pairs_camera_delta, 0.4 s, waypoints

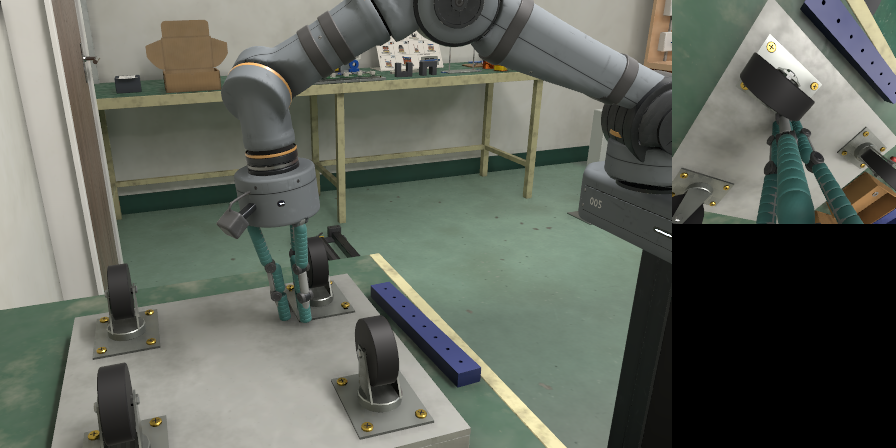R -53 114 797, 12 92 37, 98 -17 12, 19. Base. Camera 1215, -2 -93 -36

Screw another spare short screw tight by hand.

position x=+3 y=+2 z=-6 rotation rx=-1.0 ry=-39.5 rz=-15.0 | base forward=+0 left=-1 turn_left=+0.0
